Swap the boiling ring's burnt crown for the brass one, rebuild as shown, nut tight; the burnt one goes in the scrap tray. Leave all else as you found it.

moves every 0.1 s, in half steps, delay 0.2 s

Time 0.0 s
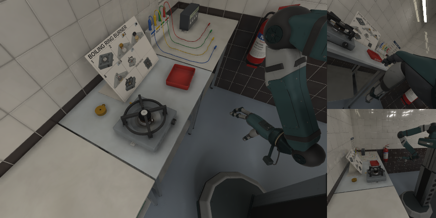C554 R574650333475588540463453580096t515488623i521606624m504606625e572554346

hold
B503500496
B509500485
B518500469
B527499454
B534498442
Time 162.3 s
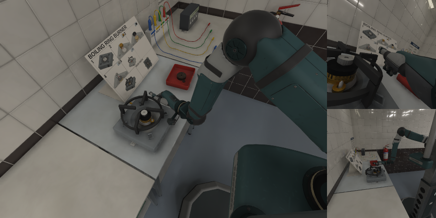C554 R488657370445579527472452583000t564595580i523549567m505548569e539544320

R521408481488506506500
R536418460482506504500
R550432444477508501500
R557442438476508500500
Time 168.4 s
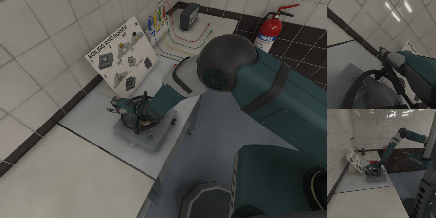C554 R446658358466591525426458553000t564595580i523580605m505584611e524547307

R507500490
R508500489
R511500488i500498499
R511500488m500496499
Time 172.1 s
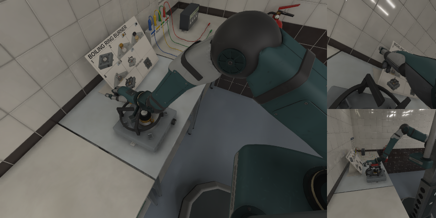C554 R446644362452586518443454568000t563596580i523563593m505564598e529539307

R504494518487512518500
R505496513492508514500
R504498508496506509500
hold
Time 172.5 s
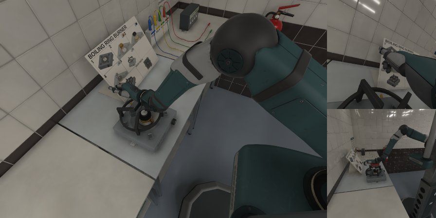C554 R446642366441580514457455578000t564596580i523561591m505562596e529541309

hold
R500500500500500500500
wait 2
R502498501
R503498502
hold
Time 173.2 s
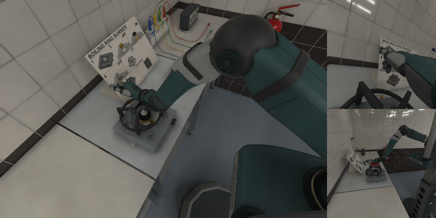C554 R447642367438577514461455580000t564595580i523561591m505563596e529541309

hold
hold
B498500498
B491500490
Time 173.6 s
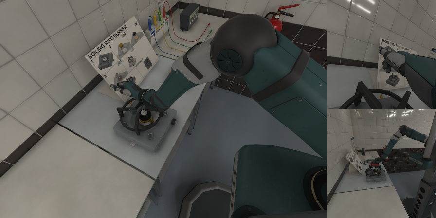C554 R447642368438577514461455580000t564595580i523561591m505563596e530541309

B478500478
B465501465
R501498496 B454502454
B445503445
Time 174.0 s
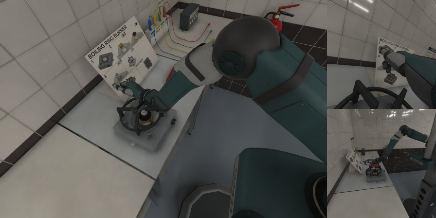C554 R450642368439577516465455582000t564595580i523561591m505563596e530541307

R502500501500500500500 B439503441
R500500500 B435504438
B435504437
B438504439
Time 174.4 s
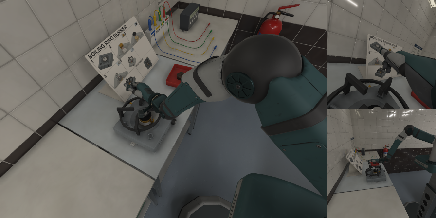C554 R462642367442577526479455586000t564595580i523561591m505563596e531541295

B444503446
B452502455
B462501464
B475501475
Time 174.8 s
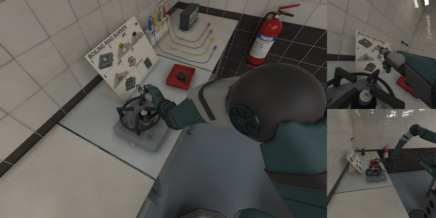C554 R475642363448577536494455589000t564595580i523561591m505563596e530541280

R502500502 B488501488
R500500502
hold
hold
